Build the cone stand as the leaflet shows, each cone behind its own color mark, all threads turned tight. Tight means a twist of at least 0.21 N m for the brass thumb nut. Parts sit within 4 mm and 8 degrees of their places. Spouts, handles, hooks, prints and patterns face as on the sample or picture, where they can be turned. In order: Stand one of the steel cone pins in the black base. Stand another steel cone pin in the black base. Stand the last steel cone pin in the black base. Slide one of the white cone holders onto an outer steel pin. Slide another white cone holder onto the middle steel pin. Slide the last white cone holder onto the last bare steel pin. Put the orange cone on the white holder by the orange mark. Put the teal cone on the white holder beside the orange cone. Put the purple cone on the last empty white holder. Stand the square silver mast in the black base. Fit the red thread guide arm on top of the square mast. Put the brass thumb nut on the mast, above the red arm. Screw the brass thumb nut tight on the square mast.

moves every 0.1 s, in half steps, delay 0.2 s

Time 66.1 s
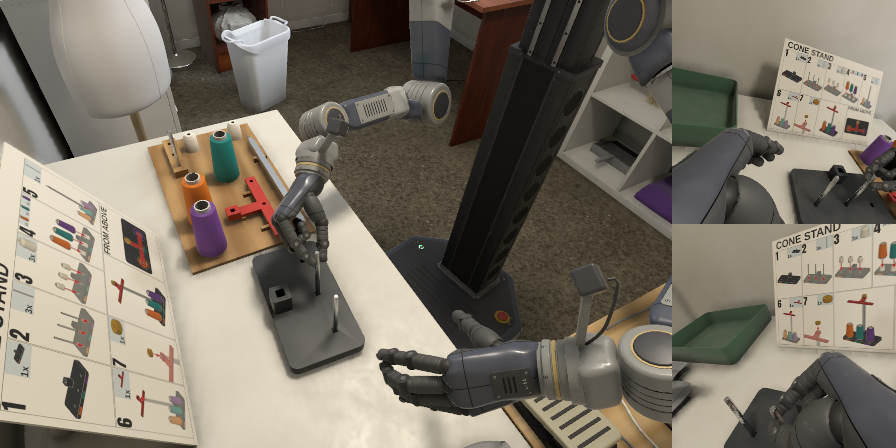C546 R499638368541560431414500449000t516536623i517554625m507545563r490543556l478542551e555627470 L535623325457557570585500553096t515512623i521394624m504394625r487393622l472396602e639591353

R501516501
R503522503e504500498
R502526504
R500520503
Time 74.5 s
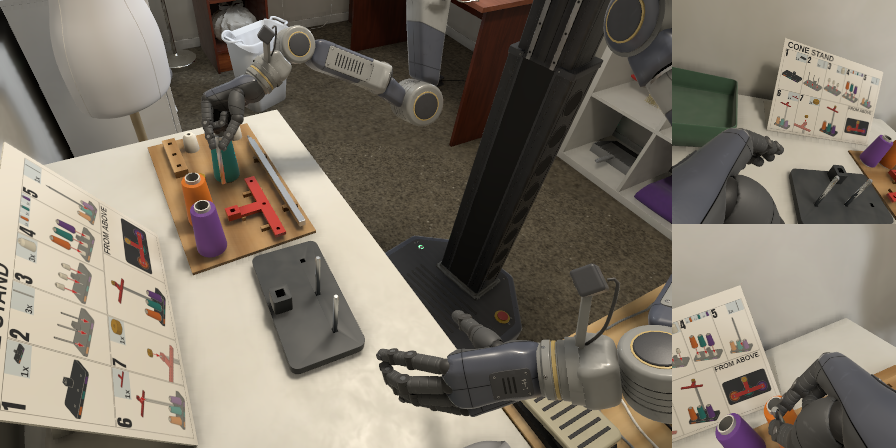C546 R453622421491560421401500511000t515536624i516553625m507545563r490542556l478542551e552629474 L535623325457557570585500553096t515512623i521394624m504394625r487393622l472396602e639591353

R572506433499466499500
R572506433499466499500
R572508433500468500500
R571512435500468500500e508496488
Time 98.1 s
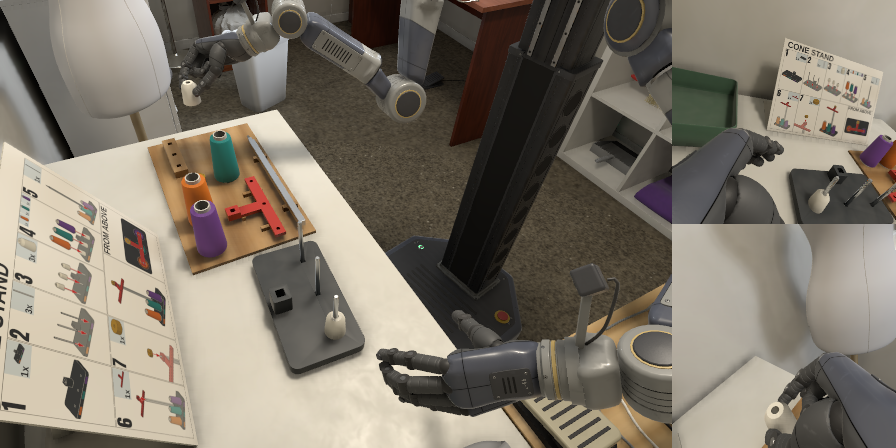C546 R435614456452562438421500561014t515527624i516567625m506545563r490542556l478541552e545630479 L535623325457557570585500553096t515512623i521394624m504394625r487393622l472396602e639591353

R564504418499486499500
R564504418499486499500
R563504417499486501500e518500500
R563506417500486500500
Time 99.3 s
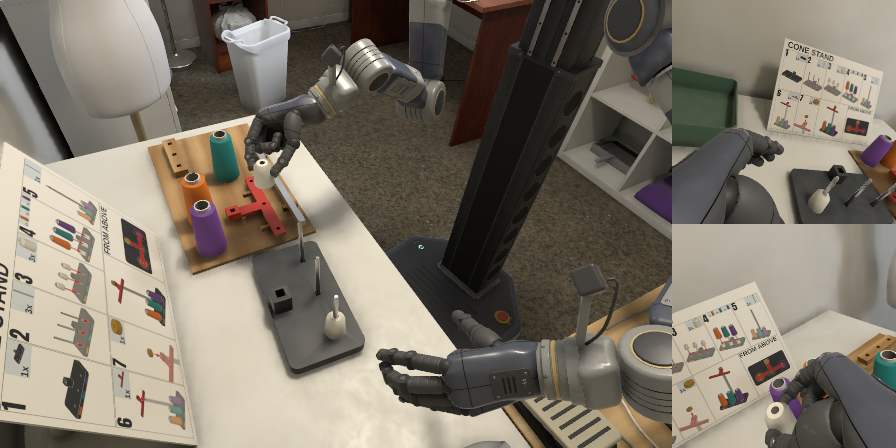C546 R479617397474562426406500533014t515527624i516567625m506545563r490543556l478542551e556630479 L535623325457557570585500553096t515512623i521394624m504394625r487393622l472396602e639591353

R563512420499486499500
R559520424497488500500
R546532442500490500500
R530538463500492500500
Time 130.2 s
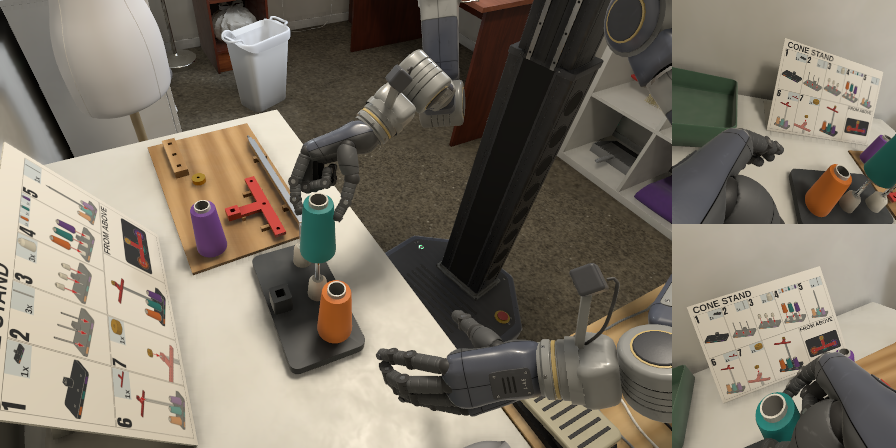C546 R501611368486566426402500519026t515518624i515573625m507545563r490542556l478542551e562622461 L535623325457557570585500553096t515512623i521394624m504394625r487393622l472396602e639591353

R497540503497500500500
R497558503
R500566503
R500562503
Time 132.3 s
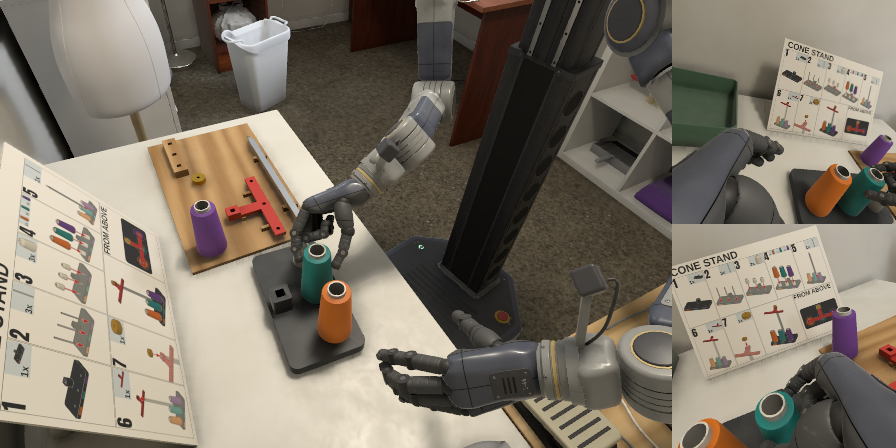C546 R500638368486565425402500519031t515515624i515577625m507545563r490541556l478542551e561628472 L535623325457557570585500553096t515512623i521394624m504394625r487393622l472396602e639591353

Rm500499507r500499505l501498506
Rm500500506l501500504
R500494506m500501504r500500502l500500502
R497474519m500501503r500500502l500500502
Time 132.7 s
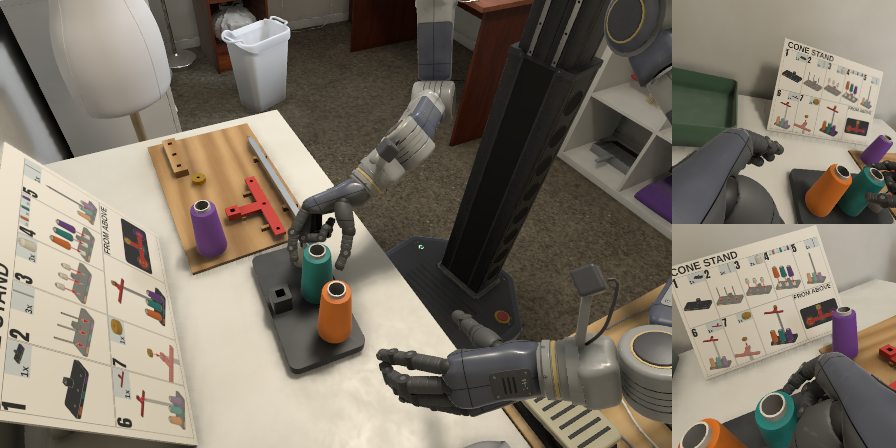C546 R500638368486565425402500519039t515509624i515584625m507543570r490540561l478540556e561628472 L535623325457557570585500553096t515512623i521394624m504394625r487393622l472396602e639591353

R492452536r500500502
R476446551r500500502
R454450561497500500500t499499500i500502500r500500502l500500501
R436464564r500500502
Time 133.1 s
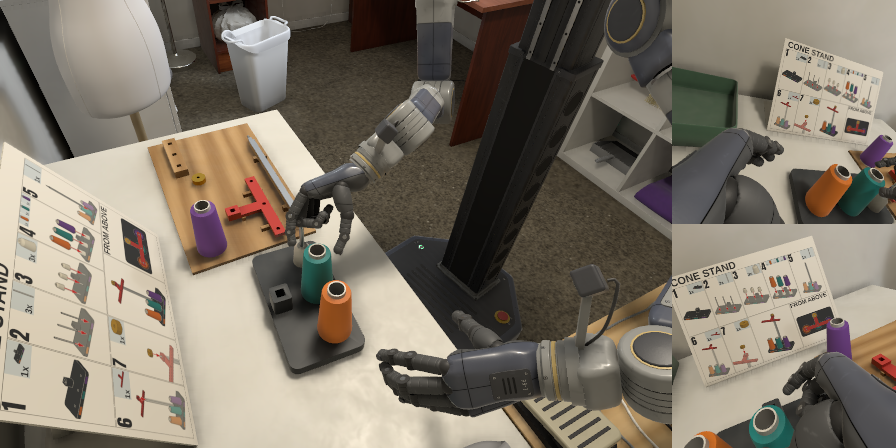C546 R499631373486565425402500519040t515509624i515584625m507544574r490540564l478540558e561628473 L535623325457557570585500553096t515512623i521394624m504394625r487393622l472396602e639591353

R424480561497498500500t500499500
R420492557496498502500l501499501
R417500555496500502500
R417502552496500502500
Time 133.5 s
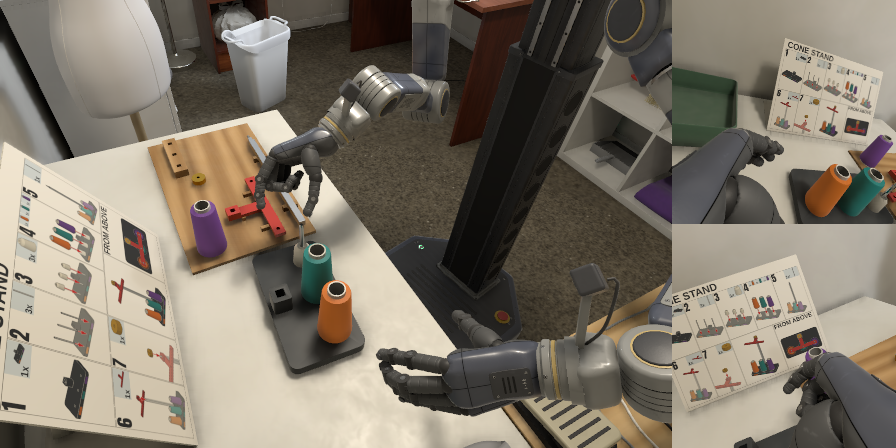C546 R484624386486563424402500518042t515508624i515586625m507544574r490540566l478540559e558630477 L535623325457557570585500553096t515512623i521394624m504394625r487393622l472396602e639591353

R417502555496498502500
R417506555496498502500
R418512553494500500500e481496488
R429526544
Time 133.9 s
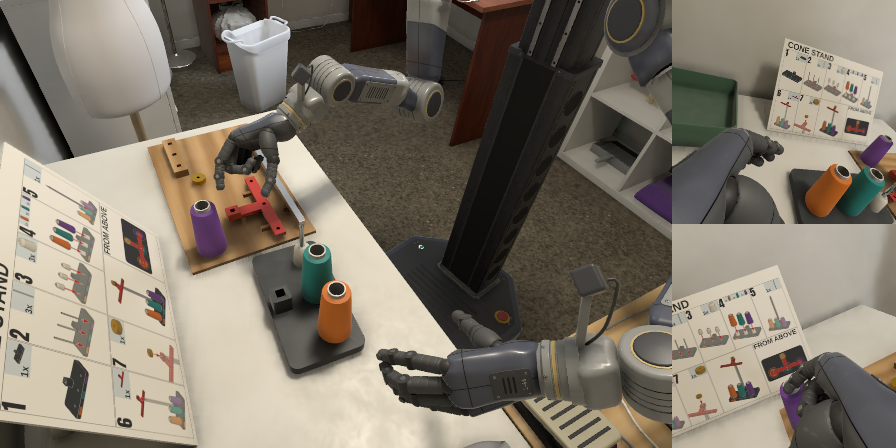C546 R466625397487561422401500517042t515508624i515586625m507544574r490540566l479539560e553630479 L535623325457557570585500553096t515512623i521394624m504394625r487393622l472396602e639591353

R444540533497500500500
R466542508499500501500
R486536485
R497520482
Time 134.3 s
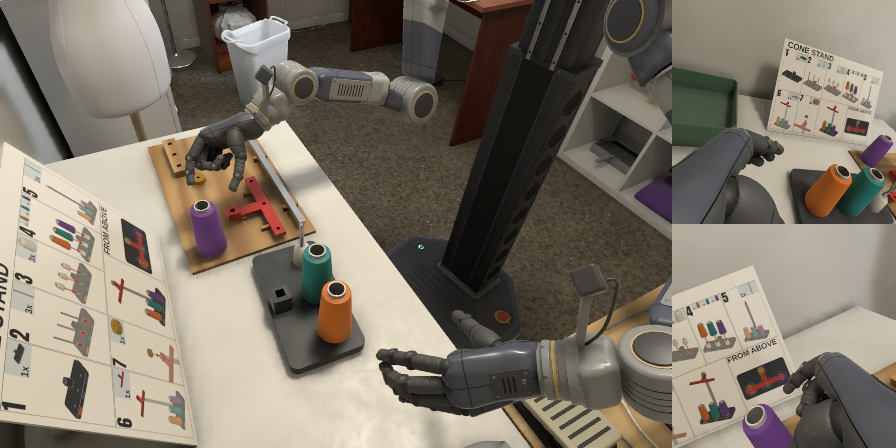C546 R452632405487559420401500517042t515508624i515586625m507544574r490540566l479539560e549630478 L535623325457557570585500553096t515512623i521394624m504394625r487393622l472396602e639591353

hold
hold
hold
R498510490
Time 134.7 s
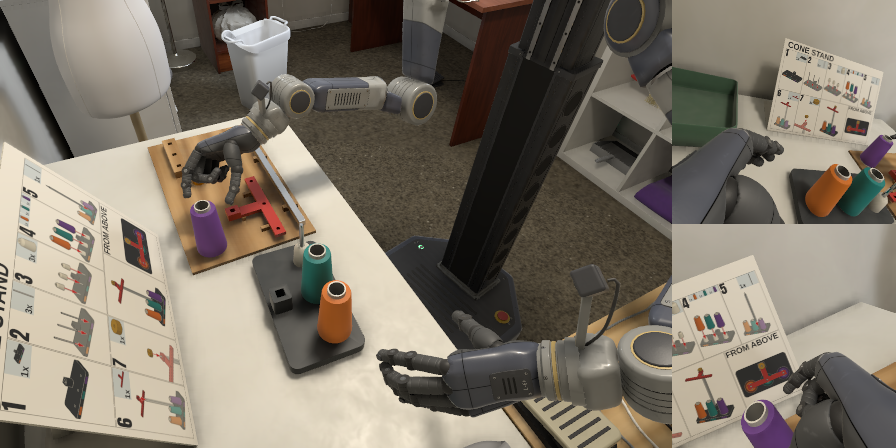C546 R451636401487559420401500516042t515508624i515586625m507544574r490540566l479539560e549630477 L535623325457557570585500553096t515512623i521394624m504394625r487393622l472396602e639591353

R497520476
R495522469
R495520472
R498512485
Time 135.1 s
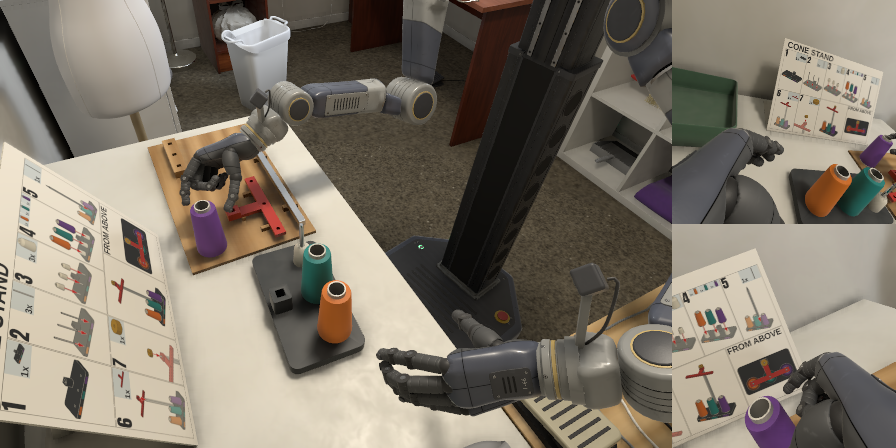C546 R450638399487559420401500517042t515508624i515586625m507544574r490540566l479539560e548629475 L535623325457557570585500553096t515512623i521394624m504394625r487393622l472396602e639591353

hold
R502498504
Rt500504500i500495500
Rt500505500i500494500
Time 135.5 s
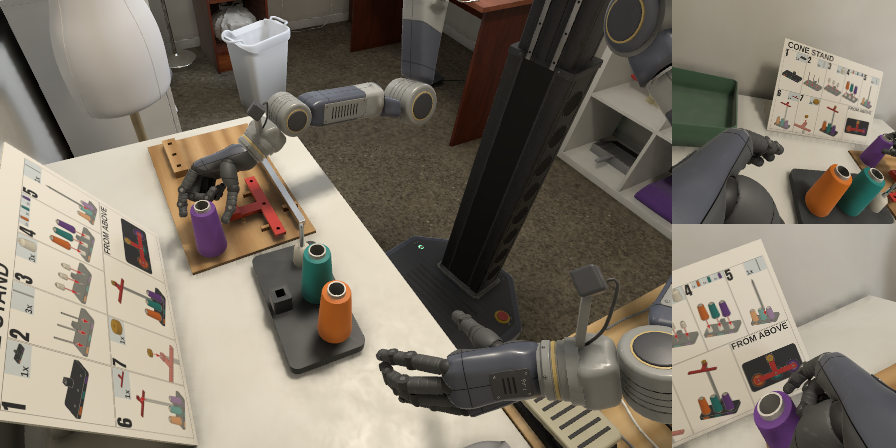C546 R450641395486559420401500517042t515508624i515586625m507544574r490540566l479539560e548628473 L535623325457557570585500553096t515512623i521394624m504394625r487393622l472396602e639591353

Ri500494500
Rt500504500i500495500
Rt500503500i500495500
Rt500503500i500495500
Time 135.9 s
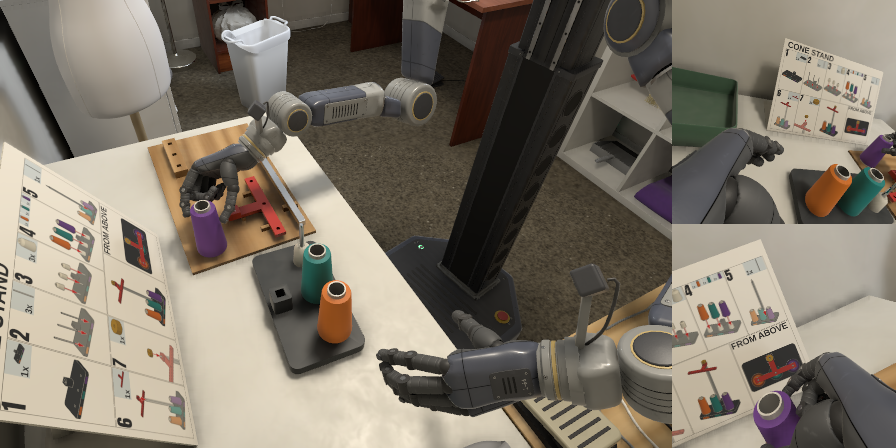C546 R450641395486559420401500517034t515512624i515579625m507544574r490540566l479539560e548628473 L535623325457557570585500553096t515512623i521394624m504394625r487393622l472396602e639591353

Rt500504500i500496500
Rt500504500i500496500
Rt499500500i500501500
Rt500506499i501493499m500500499r500500499l500500499
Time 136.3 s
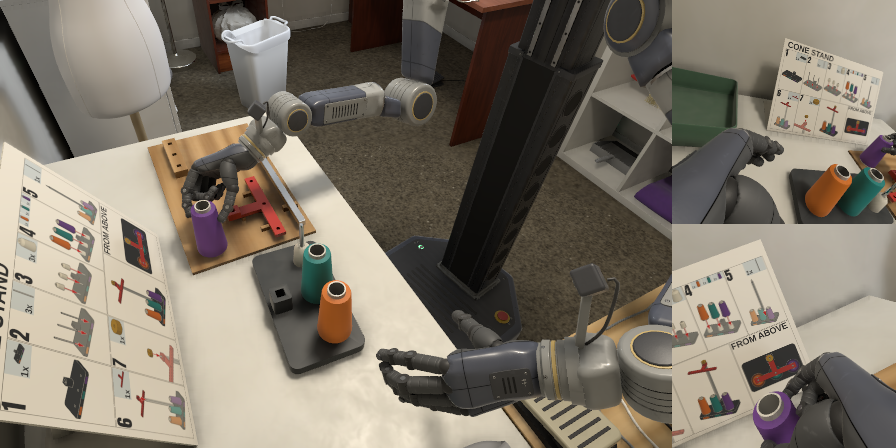C546 R450641395486559420401500517028t515516624i515575625m507544574r490540566l479539560e548628473 L535623325457557570585500553096t515512623i521394624m504394625r487393622l472396602e639591353

Rt501514498i502486498m500500497r500500497l500500498
Rt502520496i503480495l501500497
R501496501m500500497r500500497
R503474503t502521496i502480495m500500497r500500497l501501497
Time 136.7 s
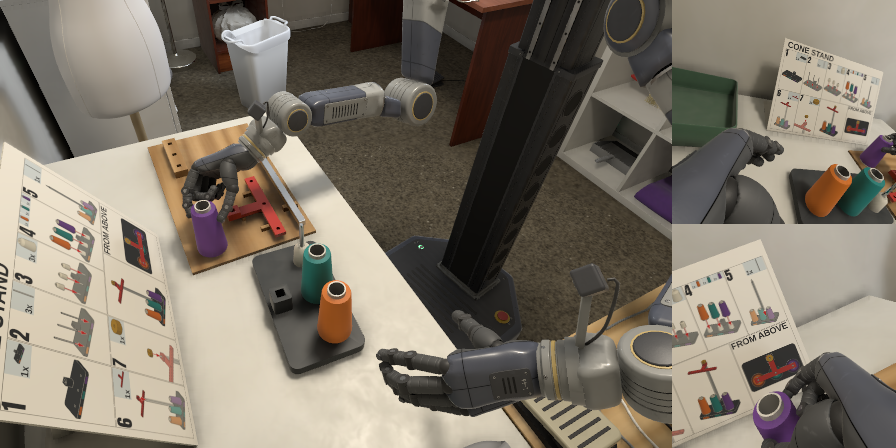C546 R450641395486559420401500517026t515518624i515573625m507544572r490540564l479539558e548628473 L535623325457557570585500553096t515512623i521394624m504394625r487393622l472396602e639591353

R510450501499498501500m500500497r500500497
R534432495500492500500m500500497r500500497l500500498
R556424491500488500500m500500497r500500497l500500498
R572426488500486500500
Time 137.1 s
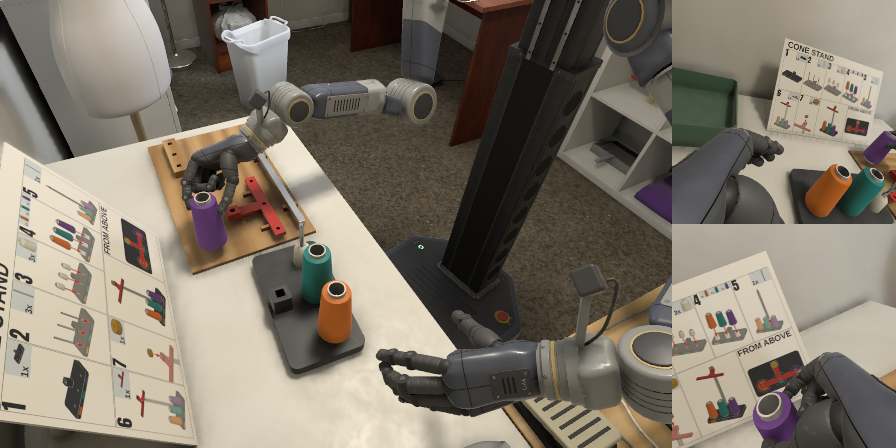C546 R451636395487559420401499516025t515518624i515572625m507544569r491540561l480540555e548628472 L535623325457557570585500553096t515512623i521394624m504394625r487393622l472396602e639591353

R581434486500484500500m500500497r500501498l500501498
R584440486499484499500
R587444486499482499500
R590448486500482500500m500501498r499501499l500501499
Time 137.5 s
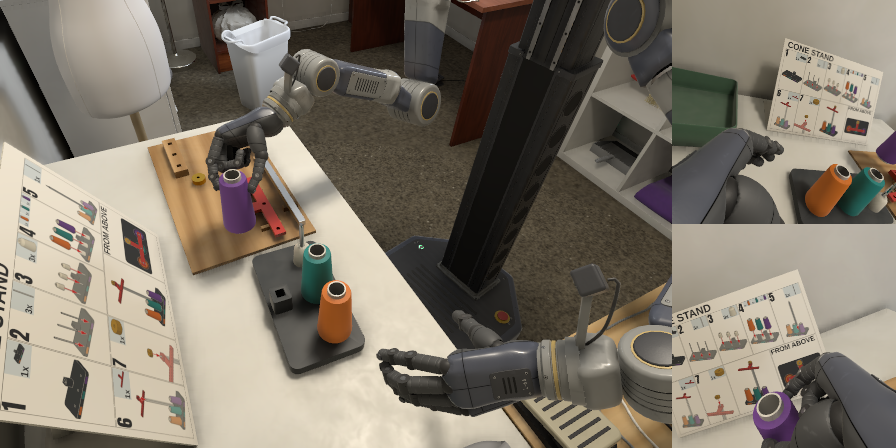C546 R468619391496559419400500505025t515518624i515573625m507544565r491540558l479540552e550629473 L535623325457557570585500553096t515512623i521394624m504394625r487393622l472396602e639591353

R588456485500482500500
R573482487500484500500
R553508491500488500500r500502499l500501499
R528512498
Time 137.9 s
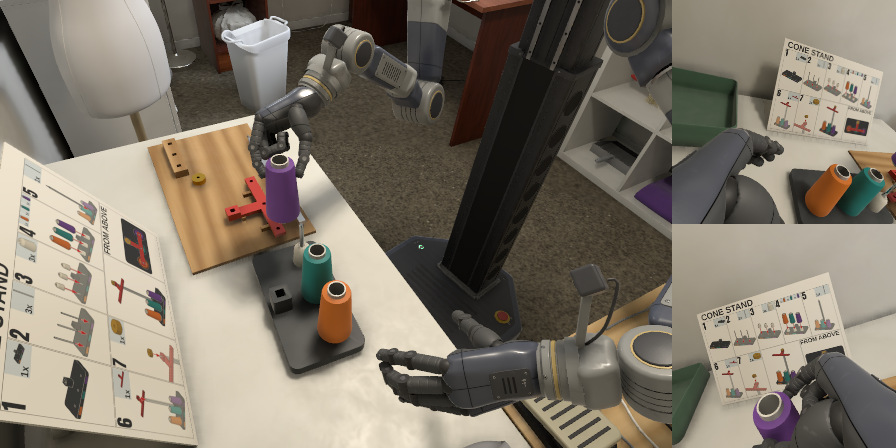C546 R487609387506559419400500492026t515518624i515572625m507545562r490541557l478541551e553629475 L535623325457557570585500553096t515512623i521394624m504394625r487393622l472396602e639591353

R509504502
hold
hold
R499520501499498499500
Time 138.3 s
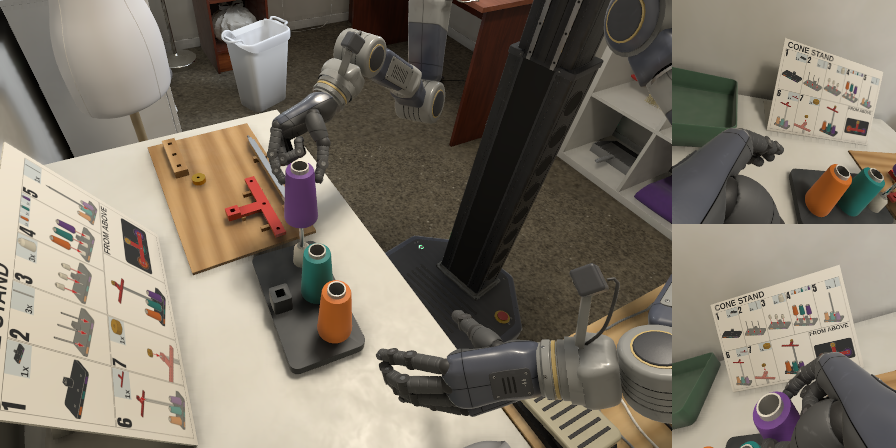C546 R493611386509559420401500488026t515518624i515573625m507545562r490543556l478542551e555630478 L535623325457557570585500553096t515512623i521394624m504394625r487393622l472396602e639591353

R499542501500498497500
R499560504500500497500
R500566503
R500564503
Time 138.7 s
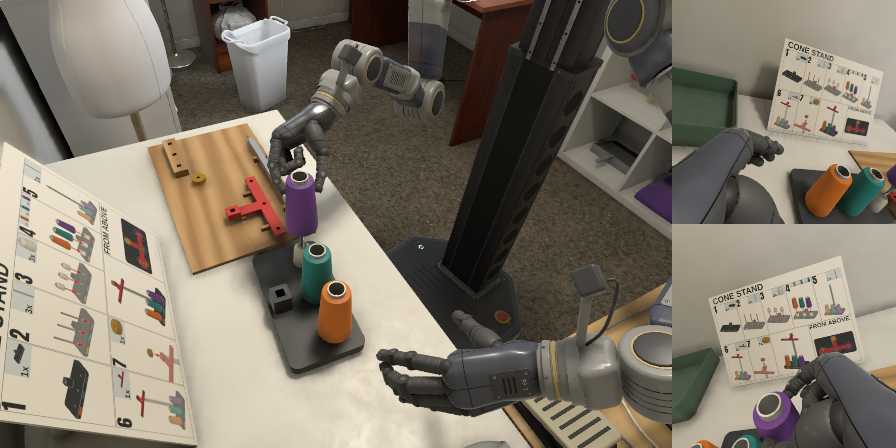C546 R493617386511559420401501487026t515518624i515573625m507545562r490543556l478542551e555631481 L535623325457557570585500553096t515512623i521394624m504394625r487393622l472396602e639591353

R500554503
R502548504
R502546504
R500536503
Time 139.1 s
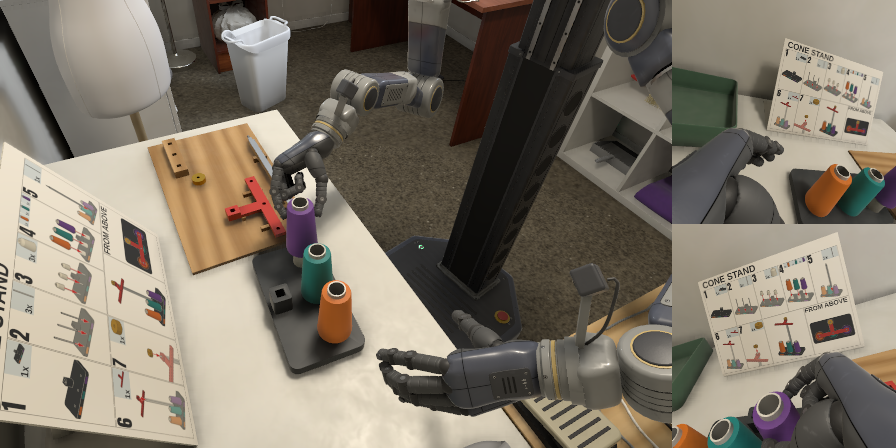C546 R492630386511559420401501488026t515518624i515573625m507545562r490543556l478542551e556633489 L535623325457557570585500553096t515512623i521394624m504394625r487393622l472396602e639591353

R500524503
hold
hold
hold
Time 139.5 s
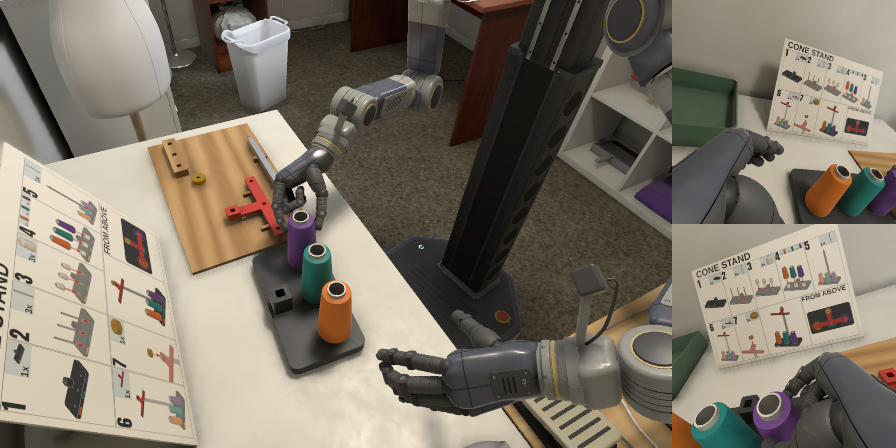C546 R493638386511559420401501488026t515518624i515573625m507545562r490543556l478542551e556633492 L535623325457557570585500553096t515512623i521394624m504394625r487393622l472396602e639591353

R500498503 Lm500501500
Li498500500m500515500r500508501l500501501
Li496500500m500547485r500538496l502520507
Li495500500m501554465r502562471l505552498
Rt503521495 Lm502540454r502552450l507561471
Li498500500m502516466r503524452l505539452
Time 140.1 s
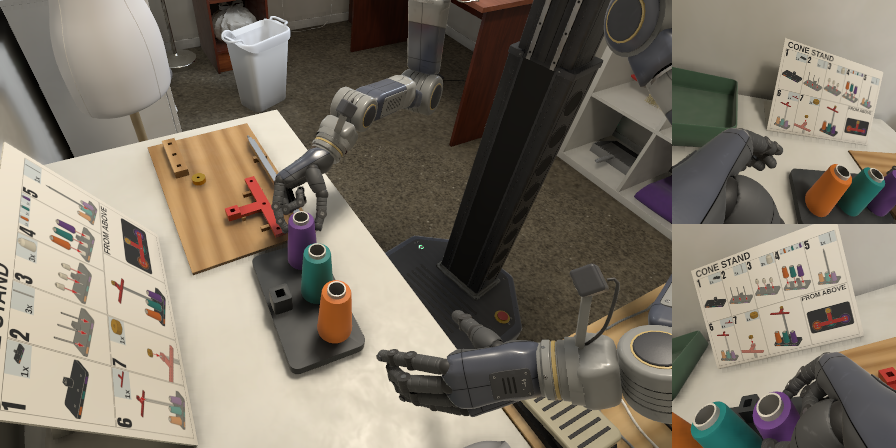C546 R493638386511559420401501488026t515518624i515573625m507545562r490543556l478542551e556633492 L535623325457557570585500553091t515512623i519394624m504416623r487409623l472402605e639591353

Ll502512465
Lm501501495l500500484
hold
R500500503t501510498i501490498 Lm500500499l500499497
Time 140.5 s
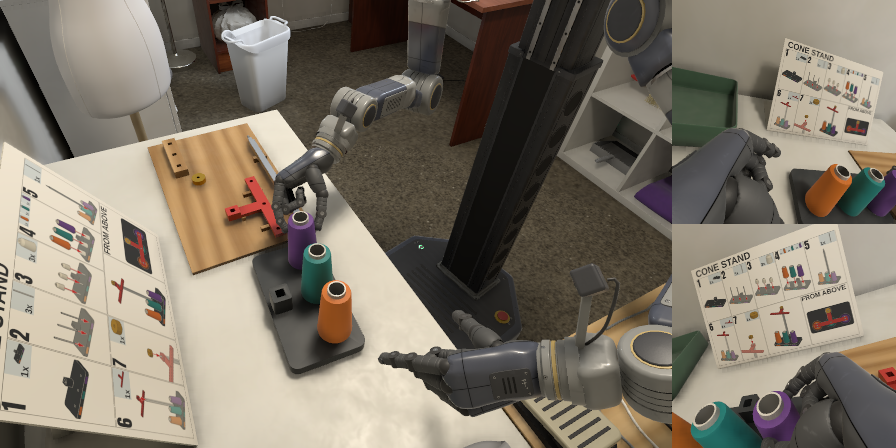C546 R493638386511559420401501488026t516519624i515573625m507545562r490543556l478542551e556633492 L535623325457557570585500553071t515512623i515395624m506456576r490460568l479462565e639591353

Rt499500500i500499500
Rt500499500i500502500
Rt500498500i500503500
Rt500497500i500504500
Rt500493500i500508500m500499503r500499502l500499501
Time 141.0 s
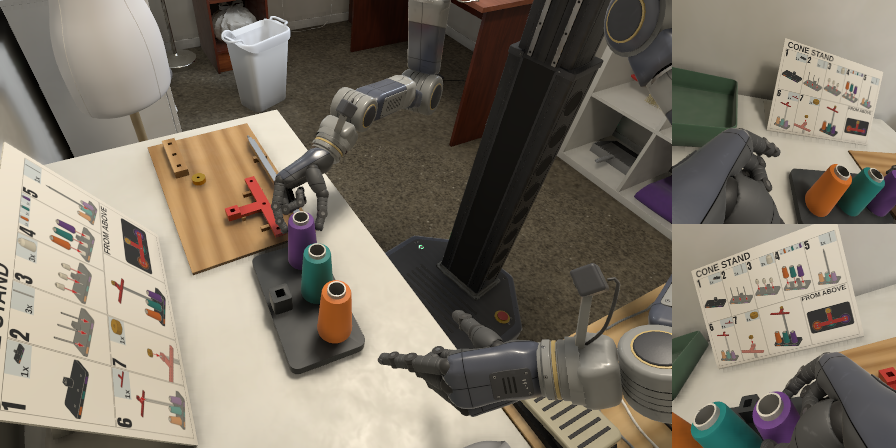C546 R493638386511559420401501488029t515516624i515575625m507545562r490543556l478542551e556633492 L535623325457557570585500553072t515512623i515394624m506456574r490460566l478461560e639591353

Rt500493500i500508500m500499506r500497503l501497503
Rt500496500r500498506l500499504
Rm500500506r500499504l500499503
Rm500500506l500499506
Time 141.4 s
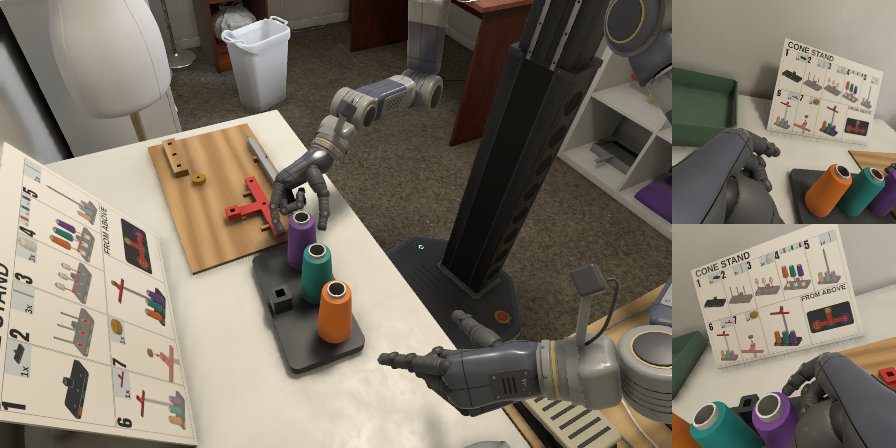C546 R493638386511559420401501488038t515510624i515582625m507544565r490541558l478541552e556633492 L535623325457557570585500553072t515512623i515394624m506456574r490460566l478461560e639591353

R498490517501500501500r500500502
R491476543503498505500
R480472568509492511500t500505500i500495500m500500501r500500504l501500501
R470476580517486517500
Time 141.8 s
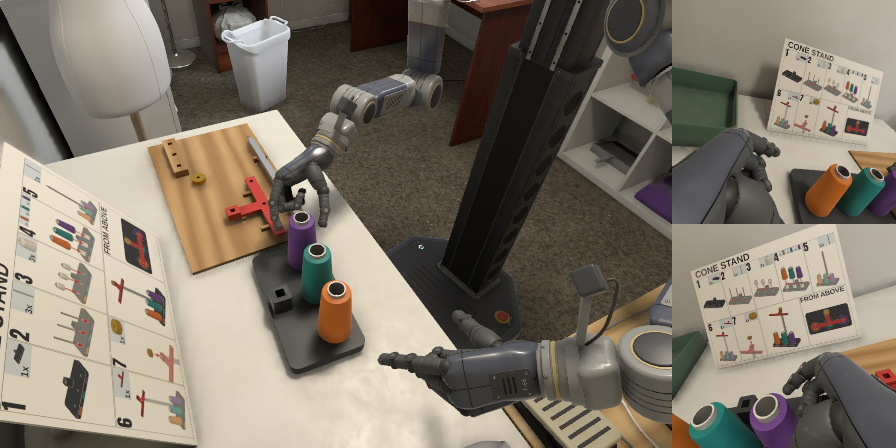C546 R492637387511559420401501488040t515509624i515584625m507544573r490540562l478539558e556633493 L535623325457557570585500553072t515512623i515394624m506456574r490460566l478461560e639591353

R464484580520482523500i500495500 L493494517498500496500t500492502i500508502e502488494
R465492573521480524500t500504500i500495500 L479490542494502489500t500488502i500511502e505476491
R466496566521480524500i500495500 L465484567490504484500t500489501i500512501e505462486
R466498563521482524500t500504500 L454478588486504480500t500490500i500511500
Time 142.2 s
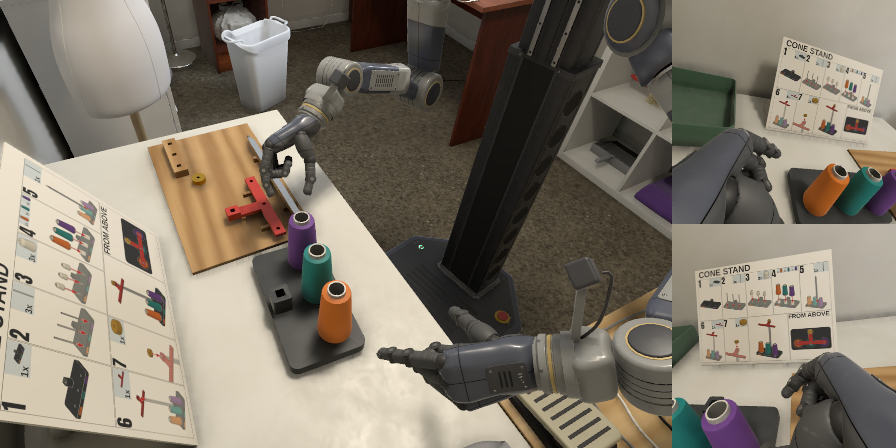C546 R485633405509570429403489476033t515514624i515579625m507544574r490540566l479539559e557634498 L534623327458559569585499553065t515508624i515400625m506456574r490460566l478461560e639590353

R466500563520482526500t500504500 L448478598484504478500t500491499i500510499
R467500562520480526500t500504500i500495500 L447478603484504478500t500490500i500511500e464422468
R466502563523480525500t500502500i500499500 L448480601484504478500t500489500i500512500e446408468
R467502562523482525500t500505499i500495499r500500499 L448482601486504480500t500489500i500512500e432408474
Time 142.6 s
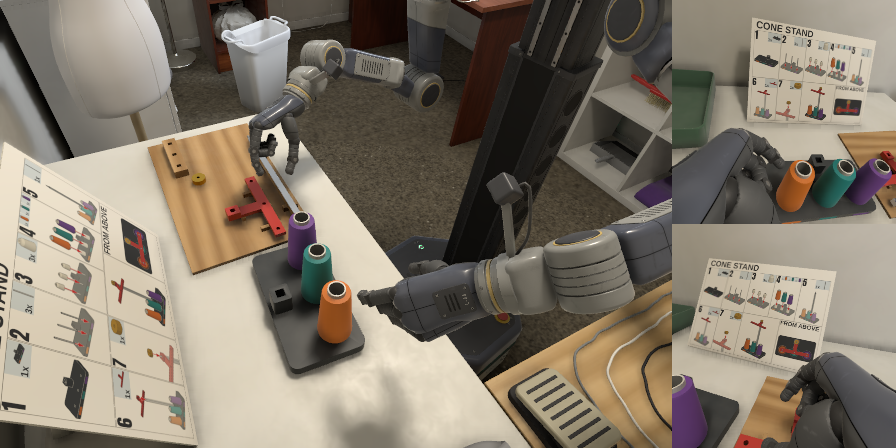C546 R478633419504582442411477460026t515518624i515574625m507544574r490540566l479539559e557634498 L524619346470571564586491550043t515494624i515415625m506456574r490460566l478461560e638580348

R467502562521482524500t500499500i500502500r499500500 L448484601486504482500t500490500i500505500e417412483
R467500564521482524500t500499500 L448486601485504484500t500491500i500505500e400414495
R469500563523482525500r500500501 L447488603482504484500t500498499i500506499r500500499l501500499
R469502563523482525500 L447490603484502485500t501487497i502519496m500500497r500500497l501500498
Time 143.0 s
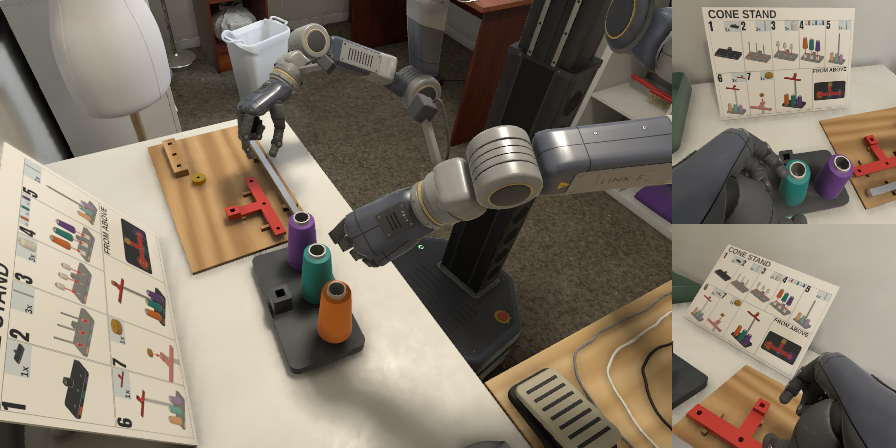C546 R471634431497589455422470446021t515521624i515571625m507544574r490540566l479539559e555633495 L515616364482580557586484549026t515482625i515426625m506456574r490460566l478461560e624560343

R467502562521480524500 L448492601484502488500t500497499i500503499m499500500r500500499l501500500e384440531
R469504563521480524500 L450494602484502488500t501487498i501509498m500500499r500500499l500500499
R470502561521482524500 L450496602482502490500t499504501i498491502m500500502r500500501l500500501
R470504561523482525500e475494478 L450500602481504491500r500500501e389478562
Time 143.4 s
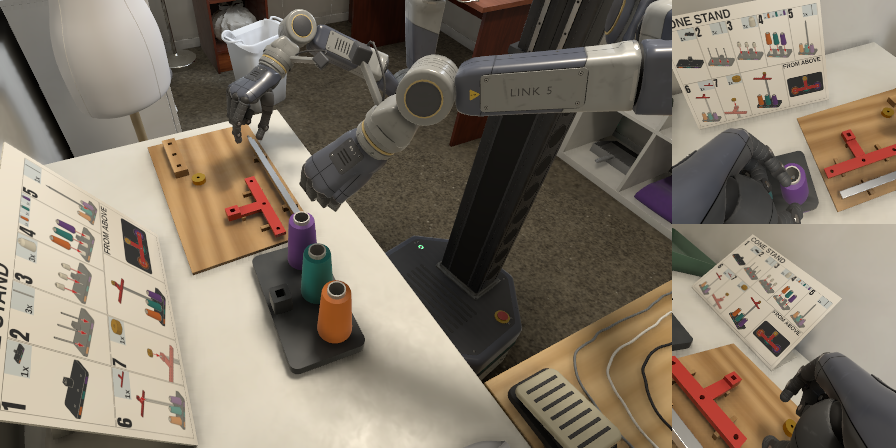C546 R462634447483594470439466429024t515520624i515574625m507544574r490540566l479539559e551633491 L502615389494589545585481548010t516473623i516437624m506456573r490460565l479461559e600544346

R470502561523482525500 L450500602481504494500e394480572
R471504560523480523500 L451502601481504494500t500503501e401490578
R470502561521482524500 L453506602481504497500i500499500e406504585
R470502561523482525500 L451508604480504498500e414506595
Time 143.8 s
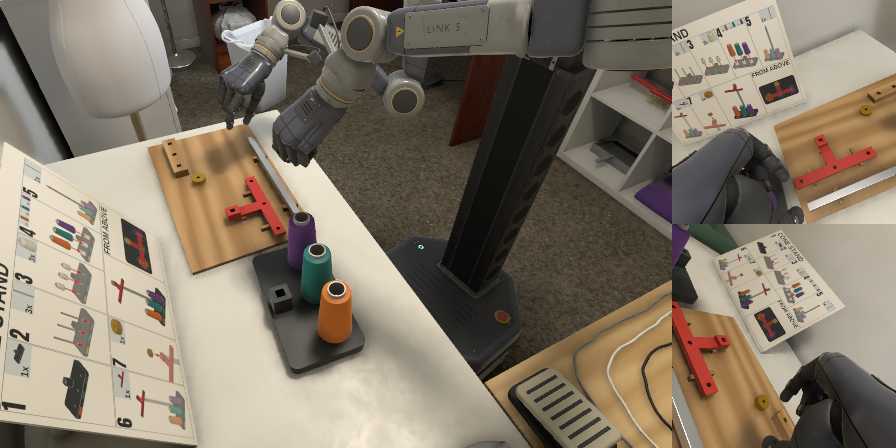C546 R454635461469593482455469416024t515520624i515574625m507544574r490540566l479539559e546632487 L491615410501595532586482549017t515476624i515431625m506456574r490460566l479461559e576538360

R470504561523482525500 L453510602480504501500e420512603
R470504561523482525500 L454512601479504503500e430518609
R470502561521480524500 L454518601480504504500e440528613
R470502561521480524500 L455526599480504504500e452540615
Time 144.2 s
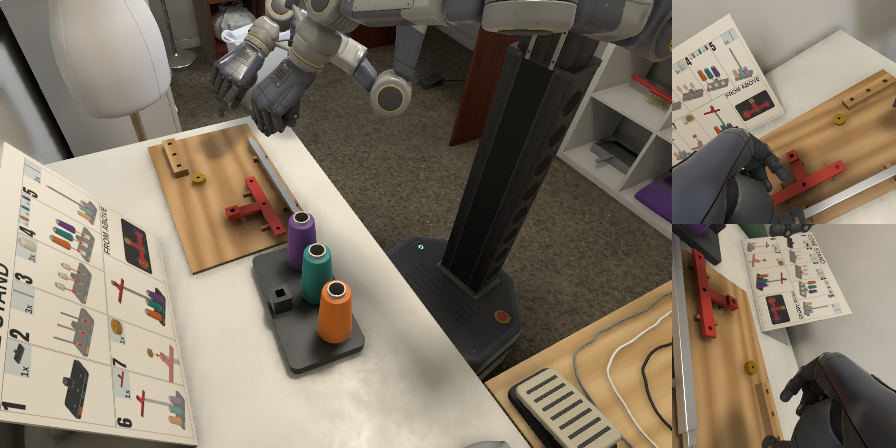C546 R446636475453588492473477406024t515520624i515574625m507544574r490540566l479539559e540631486 L479617432503598518587489548018t515477625i515430625m506456575r490460566l479461560e557539380

R470504561523482525500 L460544588482506505500e460550614
R473504561523482525500 L469566571485504505500e474560602
R475502555520484523500 L480584549490502505500e484568582
R477502547518486519500 L493594523496502502500e492568552
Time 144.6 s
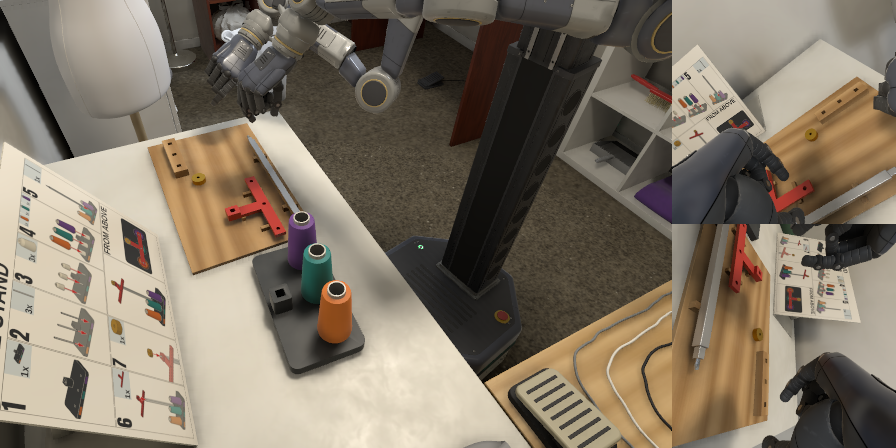C546 R439637489438579498490490401024t515520624i515574625m507544574r490540566l479539559e532629486 L469626451501600503589498546018t515477625i515430625m506456575r490460566l479461560e546547405

R486500531512490513500 L499590504e499560531
R497500513 L501572499
R501498501501500501500 L504546498
L504518498
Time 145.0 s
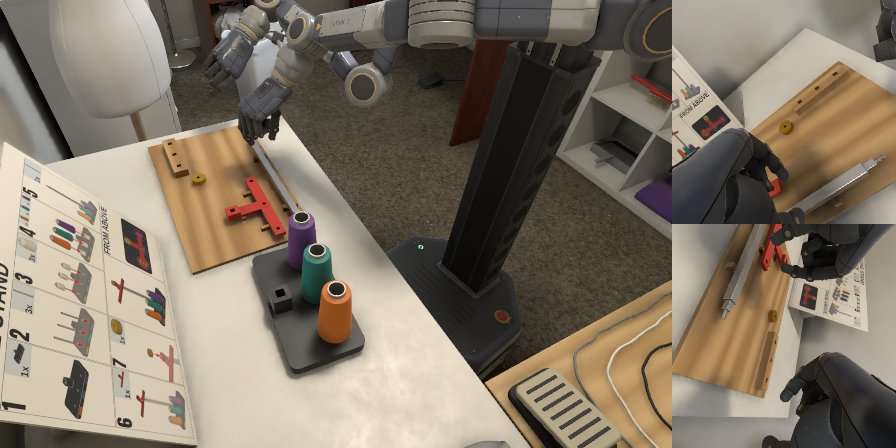C546 R434637498429571500500500400024t515520624i515574625m507544574r490540566l479539559e527627489 L467645456501600500589500545018t515477625i515430625m506456575r490460566l479461560e544560418

hold
hold
R503498500
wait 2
R505498497 L505498497
hold
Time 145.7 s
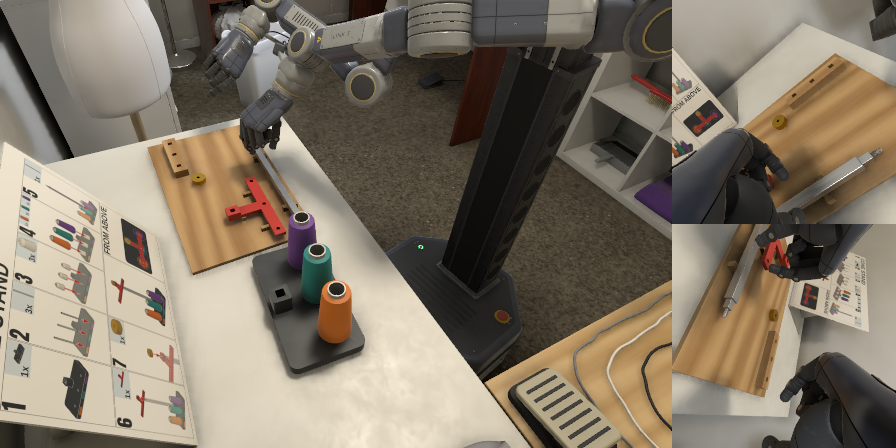C546 R434637498429571500500500400024t515520624i515574625m507544574r490540566l479539559e527627489 L467649456500600500589500546018t515477625i515430625m506456575r490460566l479461560e544565419

hold
hold
L504516498
L503532497
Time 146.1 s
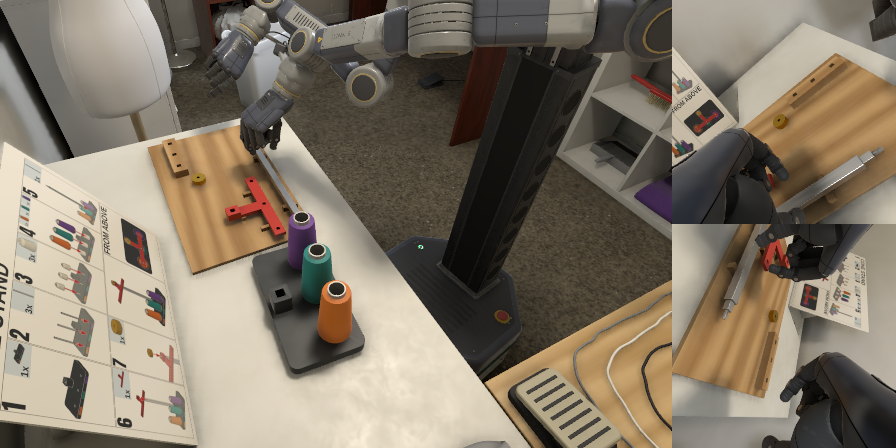C546 R434637497429571500500500400024t515520624i515574625m507544574r490540566l479539559e527628489 L467649456500600500589500545018t515477625i515430625m506456575r490460566l479461560e544564419

L504540496
L504536496
L503522497
hold
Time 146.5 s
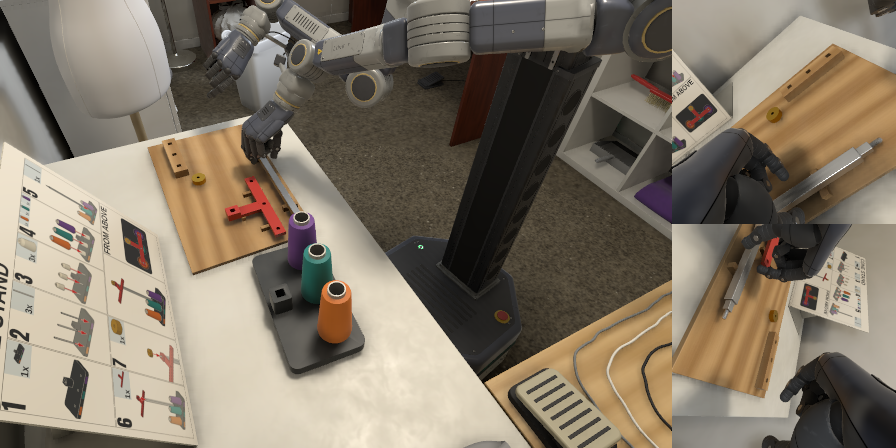C546 R434637497429571500500500400024t515520624i515574625m507544574r490540566l479539559e527628489 L467655455500600500589500546018t515477625i515430625m506456575r490460566l479461560e544568420

L503498500
Lt500495500i500503500
Lt500494500i500504500
Lt500494500i500504500
Lt500495500i500504500
